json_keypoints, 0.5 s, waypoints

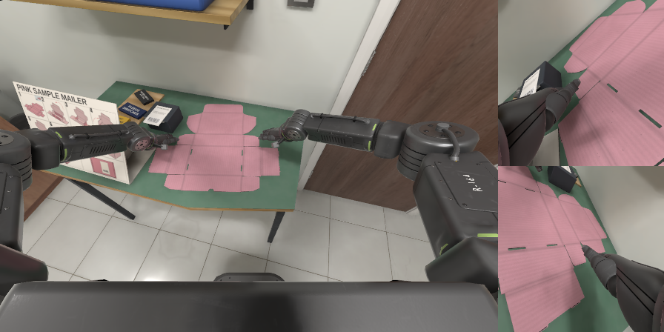R 593 -96 855, -9 -5 -99, 87 48 -11, 24, tips 47 87 63, 22 118 85, 4 129 85, -15 121 82, -34 104 70. L 595 328 820, -10 0 -99, -99 7 10, 22, tips 48 -87 63, 22 -116 87, 3 -128 87, -14 -121 82, -33 -102 73. Base. Head 0 56. Camera 126 1 1437, 55 0 -83, 0 -100 0
{"right": {"points": [604.4, -90.3, 973.9, 574.3, -107.0, 856.9, 612.3, -85.8, 852.3], "thumb": [47.0, 87.0, 62.8], "index": [22.1, 117.9, 84.8], "middle": [4.1, 129.0, 85.5], "ring": [-14.5, 121.2, 82.1], "little": [-33.6, 104.3, 70.5]}, "left": {"points": [607.6, 327.7, 939.7, 574.1, 329.8, 822.5, 616.2, 326.8, 818.1], "thumb": [47.8, -86.7, 62.9], "index": [21.7, -116.1, 86.7], "middle": [3.2, -127.5, 86.5], "ring": [-14.5, -121.1, 82.4], "little": [-33.3, -101.9, 73.5]}, "base": [0.0, 0.0, 0.000], "head": [0.001, 0.980]}

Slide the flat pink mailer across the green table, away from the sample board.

{"right": {"points": [604.0, -86.7, 898.9, 574.7, -104.4, 781.8, 612.8, -83.2, 777.3], "thumb": [46.5, 86.6, 62.9], "index": [23.0, 120.2, 81.5], "middle": [4.1, 129.1, 85.3], "ring": [-14.6, 121.4, 82.0], "little": [-33.5, 105.0, 70.2]}, "left": {"points": [610.1, 332.3, 897.2, 575.9, 334.6, 780.2, 619.4, 331.5, 775.6], "thumb": [46.9, -87.1, 61.9], "index": [22.9, -120.3, 81.4], "middle": [3.2, -128.4, 85.8], "ring": [-14.6, -121.5, 81.9], "little": [-33.0, -103.4, 72.1]}, "base": [0.0, 0.2, 0.000]}
